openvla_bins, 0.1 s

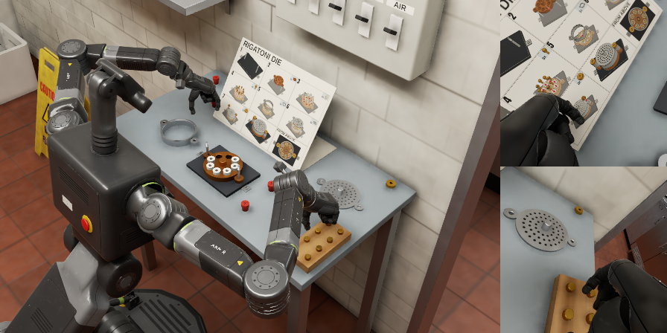R 191 154 1585, 0 74 67, 91 -28 30, 37, tips 15 11 124, 15 82 126, 6 44 74, -10 40 66, -22 39 60. L -152 -196 1947, 1 75 66, -97 17 -18, 46, tips 15 -5 125, 15 -88 126, 6 -43 74, -10 -40 66, -22 -39 60. Base. Camera 1245, 0 -74 -67

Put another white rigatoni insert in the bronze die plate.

128 128 128 128 128 128 99 128 128 128 128 128 128 128 128 128 128 128 128 128 128 128 124 117 140 128 121 121 122 128 128 128 128 128 128 128 128 128 128 128 128 128 128 128 128 128 128
